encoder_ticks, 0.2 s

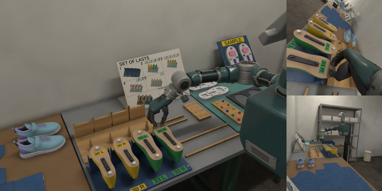R joints 74 22 -83 96 73 -55 6, 509 131 136, 0 1 -100, 36 93 1, 18, tips 14 28 124, 23 61 126, 6 61 125, -10 43 56, -22 42 51. Torso joints 714. Base. Camera -244 702 880, 71 -46 -53, -56 -83 -3
2896,2296,1104,3144,2873,1419,2111,18,14,28,124,23,61,126,6,61,125,-10,43,56,-22,42,51,714,0,0,2048

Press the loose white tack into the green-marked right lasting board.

2915,2288,1100,3140,2887,1409,2112,16,15,31,124,23,62,126,6,62,125,-10,41,61,-21,40,55,714,0,0,2048
